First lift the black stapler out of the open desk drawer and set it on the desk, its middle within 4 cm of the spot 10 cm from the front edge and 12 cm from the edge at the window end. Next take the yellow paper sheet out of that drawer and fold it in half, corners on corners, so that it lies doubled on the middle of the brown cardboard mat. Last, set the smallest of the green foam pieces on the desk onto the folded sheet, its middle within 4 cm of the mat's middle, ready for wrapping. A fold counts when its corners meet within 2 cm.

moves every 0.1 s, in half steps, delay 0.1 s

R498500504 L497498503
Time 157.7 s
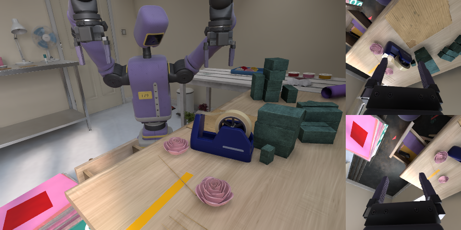C522 R439512398500600500600500505068e416486445 L533520408500600500600500505068e546495458

R497502503500506500500
R497506503500516500500e497510487 L498500504
R496516501500536500500e489516480
R495526497503558500497e485520479
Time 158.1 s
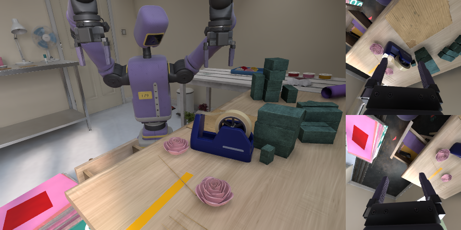C522 R439513398500600500600500495068e415487444 L533520408500600500600500505068e546495458

R493532495503576500500e484522477
R493538495503588500496e485520481
R493542495504596499500e486520483
R493540495504600499500e486520486
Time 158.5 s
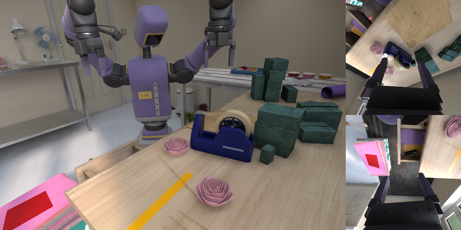C522 R438521396500600503579502439064e411490441 L533520408500600500600500505068e546495458

R493540495503600497500e483522483
R495540494503596497496e480524485
R495542494503596497500e483522488
R495542494502600496500e481522490
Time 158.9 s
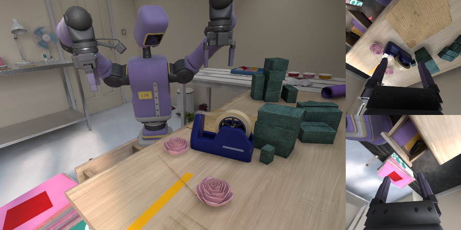C522 R437531394504600505515504401060e406495439 L533520408500600500600500505068e546495458

R494540492502600496500e478524489
R494540492501598494500e480522491
R495540491499596496500e481522492
R495540491499598496496e485520494
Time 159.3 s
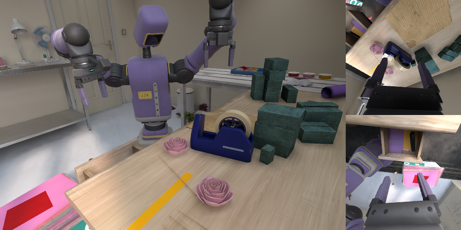C522 R436540392510600500442506418060e400499438 L533520408500600500600500505068e546495458

R495540491499600496500e486518496
R492540491497598497495e486522493
R492538491497596497500e492516494
R494538492497596497500e496514493
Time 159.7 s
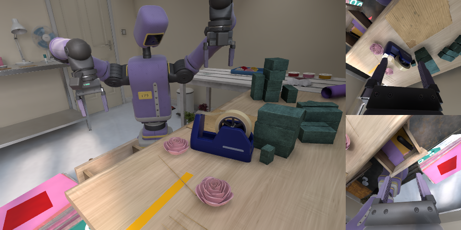C522 R435551388509599491401508489055e396504438 L533520408500600500600500505068e546495458

R491540492496596498500e500514490
R491540492494598499497e504514486
R491540492494600499500e512512483
R491540492494598499500e515514480
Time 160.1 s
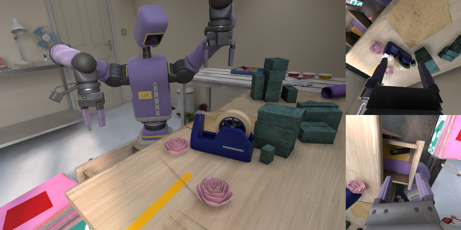C522 R433559386501599484415510552052e395506437 L533520408500600500600500505068e546495458

R492540494497596500500e519518476
R491538495496600501496e521524472
R491540495497600503500e527520473
R491540495497596503500
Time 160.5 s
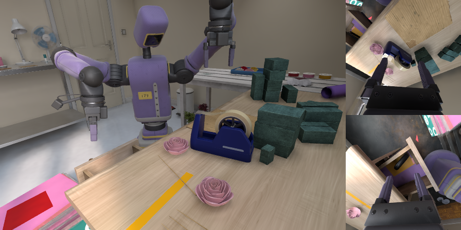C522 R431570384487598486484511598048e400510431 L533520408500600500600500505068e546495458

R492536496497590503500
R493532498497582503500
R494524499497562503500
R496514501498540501500
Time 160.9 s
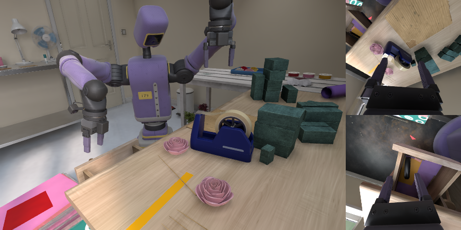C522 R430576383479598494538513591048e405512428 L533520408500600500600500505068e546495458

R497508503500520500500
R497502503500506500500
hold
R500498503
hold
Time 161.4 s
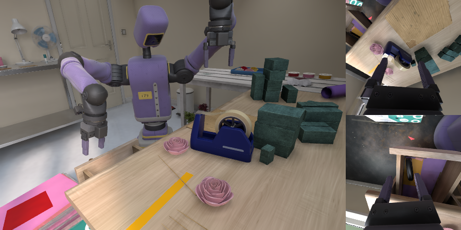C522 R430578383478598497550514585048e407513426 L533520408500600500600500505068e546495458

hold
R498498504
hold
R498498504
R498498504
R498498504
hold
R501502502499500498497
R509512498500498497500
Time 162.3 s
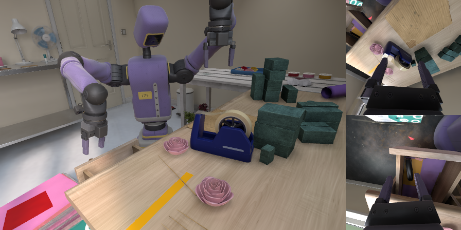C522 R430578383478598497550514586048e406513427 L533520408500600500600500505068e546495458

R517528496501496494493
R528550493501494492500
R532566489500494490500
R526578491498494491500
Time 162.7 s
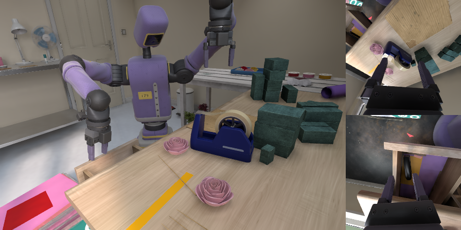C522 R434585381482598497548511587040e409517424 L533520408500600500600500505068e546495458

R515582496498496494500
R507580499496498495500
R503572500
R500560500
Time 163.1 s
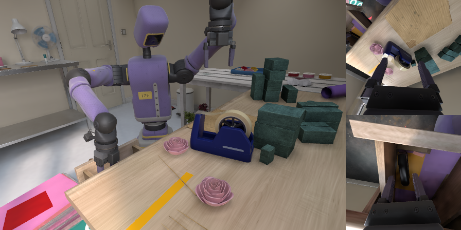C522 R438603380487599496546510588040e413528421 L533520408500600500600500505068e546495458

R500548500e515548496
R500536500501500502500
R498526501504500505500
R497514503504500505500
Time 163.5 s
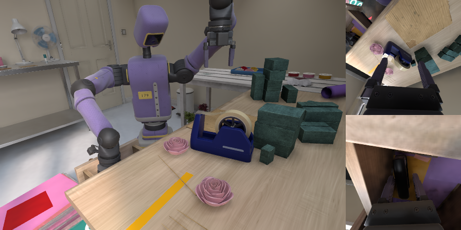C522 R438614379487599496546510588040e416537420 L533520408500600500600500505068e547495458

R498506504503502503500
hold
R500500503500500500500
R500498503500500500460
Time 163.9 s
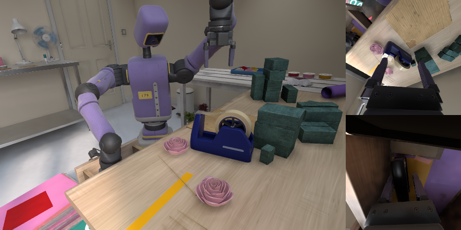C522 R438617379484599499546509588040e418540419 L533520408500600500600500505068e547495458

hold
hold
hold
hold
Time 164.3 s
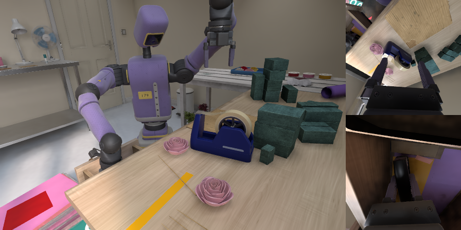C522 R438617379484599499546508588026e418540419 L533520408500600500600500505068e547495458

hold
R495490507
R493480511
R493462514
R493446514
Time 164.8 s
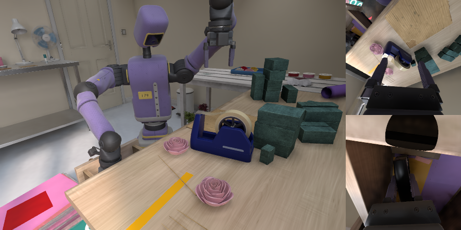C522 R438615380484599499546509588025e417538419 L533520408500600500600500505068e547495458

R495434509
R497426505
R495422507
R496420508
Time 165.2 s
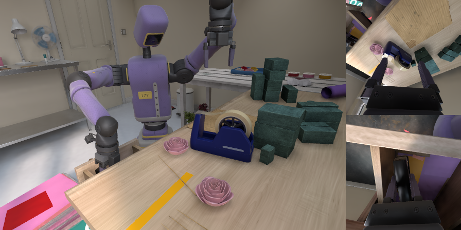C522 R437599381484599498546509588025e411526421 L533520408500600500600500505068e547495458

R498420507
R497420505
R498420504
R500422503501498502500
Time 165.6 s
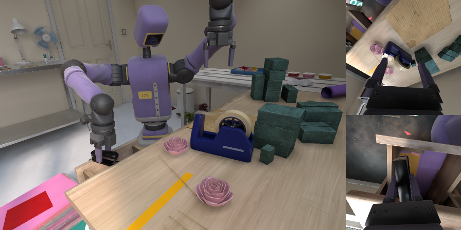C522 R436584382484599498546509588025e409519424 L533520408500600500600500505068e547495458

R503430500500490503500
R506442495500478503500
R512462490499462506500
R519480485496448508500
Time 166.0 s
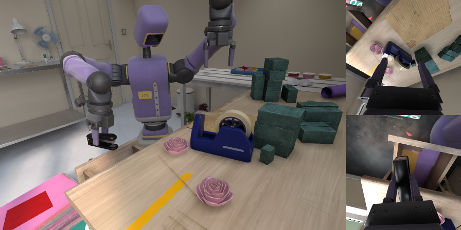C522 R438567381482598496535510593025e410512425 L533520408500600500600500505068e547495458

R522490482495440509500
R523492481496436511500
R525492480496434511500
R525492480495434509500
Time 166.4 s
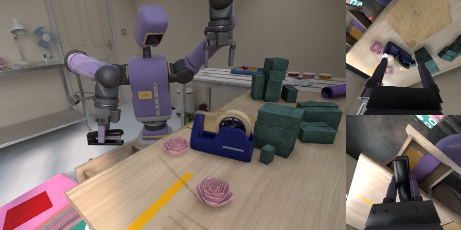C522 R443565376479597485487513598025e415512424 L533520408500600500600500505068e547495458

R525492480495434509500
R525494480495434509500
R526496478493434511500e519502495
R527498476495436512500
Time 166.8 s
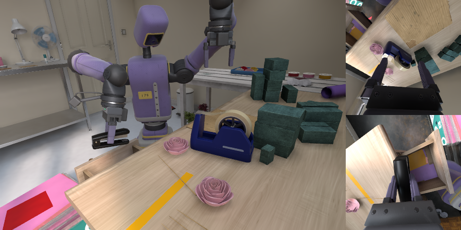C522 R448564372482595473445513582025e416512424 L533520408500600500600500505068e547495458

R525500474496436511500
R524504473496436508500
R524506473495436509500
R524506473495436509500
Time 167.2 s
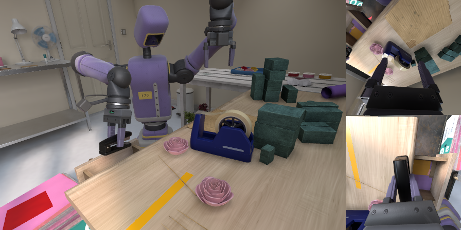C522 R455565364492592462409508540025e420515422 L533520408500600500600500505068e546495458

R526506471496438508500
R524510473496442508500
R518516475495458507500
R513522479497474503500
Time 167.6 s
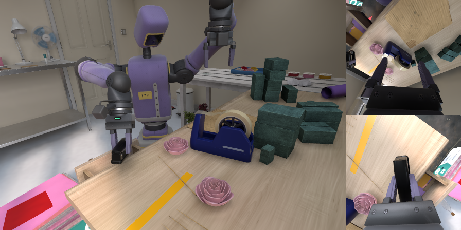C522 R461567358502591459400502499025e423519421 L533520408500600500600500505068e546495458

R507524484498488501500
R503524487
R500520490
R498516494
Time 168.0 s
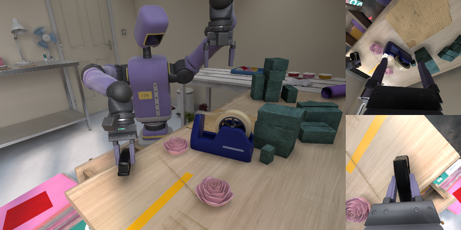C522 R463572353505591458401500487025e428524419 L533520408500600500600500505068e546495458

R498512494
R498512494
R499514496
R499510498
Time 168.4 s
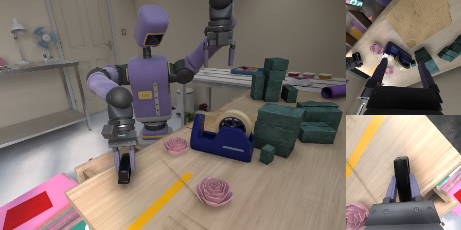C522 R463576350505591459401500487026e432529419 L533520408500600500600500505068e546495458

hold
hold
hold
R498504504
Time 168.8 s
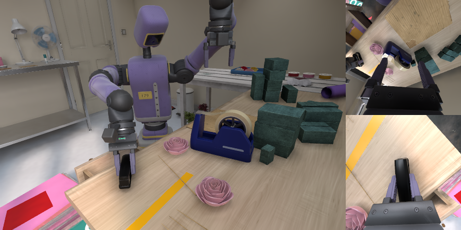C522 R464577350505591459401500487025e433529419 L533520408500600500600500505068e546495458

R498506504
hold
R497502505499500498524
hold
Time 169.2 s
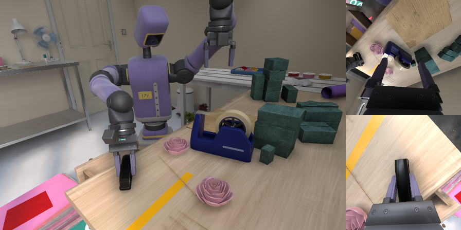C522 R464577350505591459401500487025e433530419 L533520408500600500600500505068e546495458

L497498503
hold
hold
hold
hold
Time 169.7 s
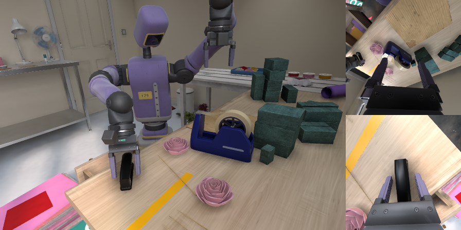C522 R464577349506591458401500487050e433530419 L533520408500600500600500505068e546495458

hold
hold
hold
R496498511
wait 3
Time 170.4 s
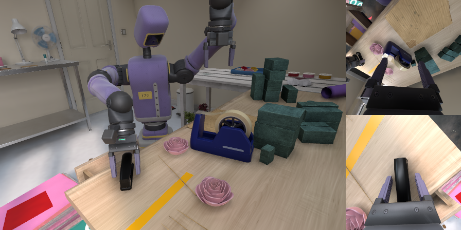C522 R463577350506591458401500487050e432529419 L533520408500600500600500505068e546495458

R496492511
R494482515
R492468522500502500500
R489458530502506499500
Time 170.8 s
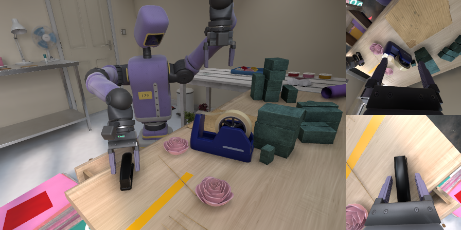C522 R463574352506591458401500488050e428526419 L533520407500600500600500505068e546495458

R479458541504514499500
R471464550509524498500
R459478560513536497500
R445494568516546494497
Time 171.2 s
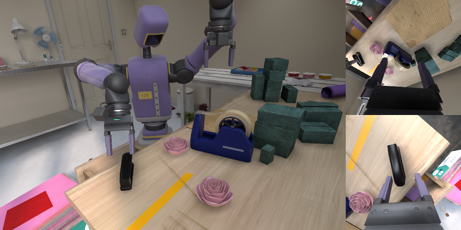C522 R458567360501592461400502502050e421519421 L533520408500600500600500505068e546495458

R439512571518552493500
R436524570521554493500e454490517
R441538564519550495500e460504512
R449552555517542496500e467518507
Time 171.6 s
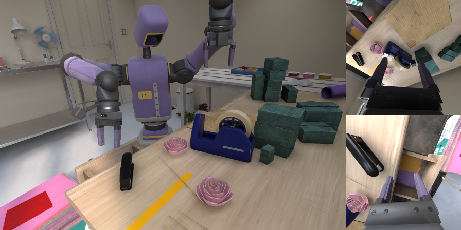C522 R445570375494596475408504540047e409515425 L533520408500600500600500505068e546495458

R462566542515536496500
R471574531512530498500
R479574522509522498500
R487566516506516498500
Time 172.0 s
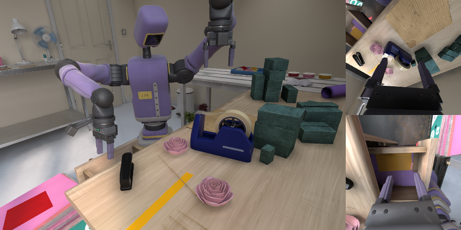C522 R437587383491599487422501563047e402521426 L533520407500600500600500505068e546495458

R492548512504512499500
R496528508
R497512505500502500500
hold
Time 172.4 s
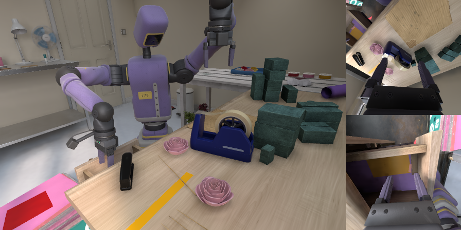C522 R436595384491599489426500567047e402525425 L533520407500600500600500505068e546495458

hold
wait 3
R502500499
hold
R500498500
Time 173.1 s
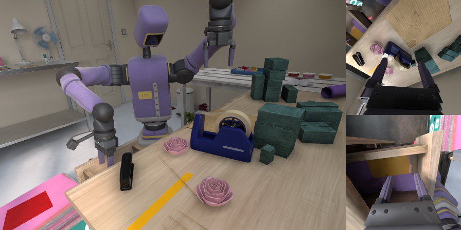C522 R436595384491599489426500567047e402525424 L533520408500600500600500505068e546495458

hold
hold
R499508506503500500497
R501520507504498499500
R502538512509494498495
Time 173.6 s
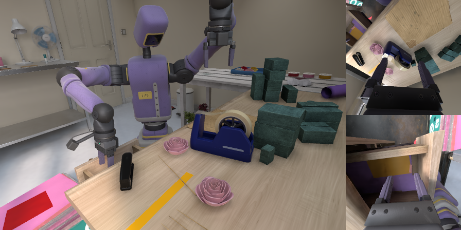C522 R436596384490599490426500567046e403526424 L533520408500600500600500505068e546495458

R501554514514492499492
R503564516514492499500
R504568517514492499500
R503558516512494498500
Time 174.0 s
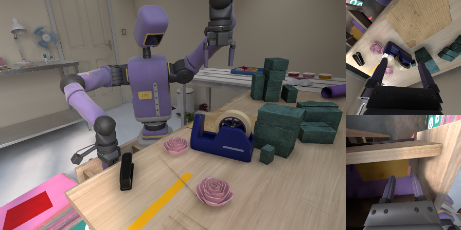C522 R437607386492600499423494563036e406533422 L533520407500600500600500505068e546495458

R500542513507496499500
R501528507
R500518503
R497510503
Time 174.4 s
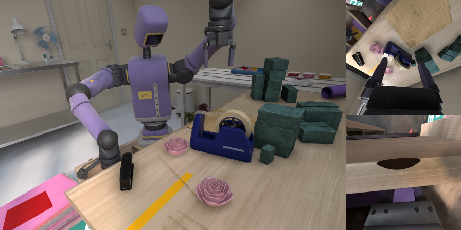C522 R438618389492600506421490560036e409541421 L533520408500600500600500505068e546495458

hold
R497504503500500500500
hold
hold
R501502502
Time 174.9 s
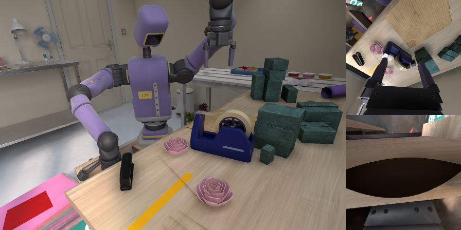C522 R438619389493600505420491560035e409542422 L533520408500600500600500505068e546495458

R504502499
R509502495
R511502494500500500500
R507504496496500495500
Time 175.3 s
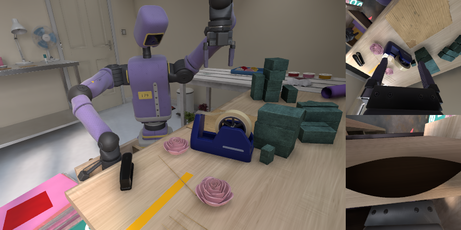C522 R439619388493600505420491560035e411542421 L533520408500600500600500505068e546495458

R503504500494500492500
R501506502492500491500
R501506502494500492512
R501504502496500495500
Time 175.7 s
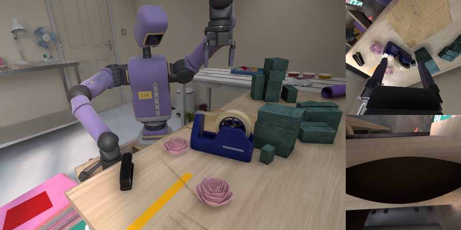C522 R440620387498600501420498560035e409542422 L533520408500600500600500505068e546495458

R503504500
hold
R500502503
R500496503
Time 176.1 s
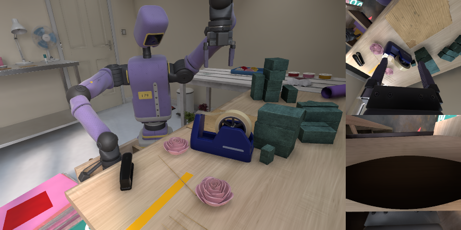C522 R441620386500600500420500560047e408542422 L533520408500600500600500505068e546495458

R498490501
R495488488
R493492479
R495500481
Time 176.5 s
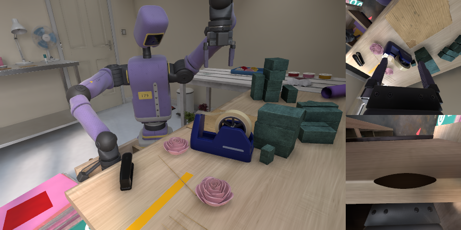C522 R440618383500600500420500560047e409542422 L533520408500600500600500505068e546495458

R496506485
R496508493
R497510500
R500508503
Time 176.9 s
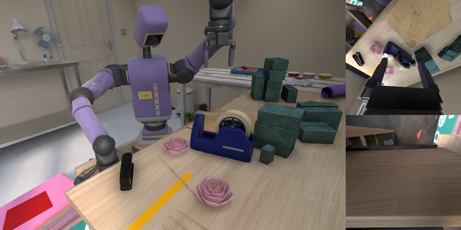C522 R440620381500600500420500560047e411544421 L533520408500600500600500505068e546495458

R498508504500500500490
hold
hold
R498508504500500500497
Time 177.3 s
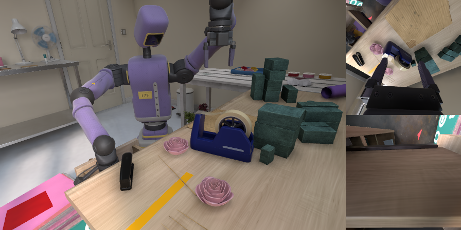C522 R440620381500600500420500560038e411544421 L533520408500600500600500505068e546495457

hold
hold
R498508504501500502495
R500506503504500505500
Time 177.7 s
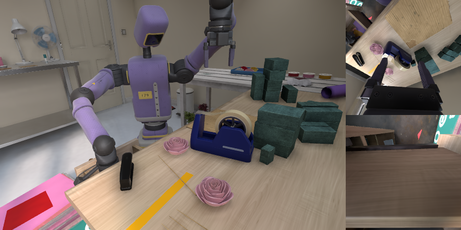C522 R440620380500600500420500560031e412545421 L533520408500600500600500505068e546495457

R498502504508500509500
R498500504509500514500
R498500504510500515500
R497500505509500514500
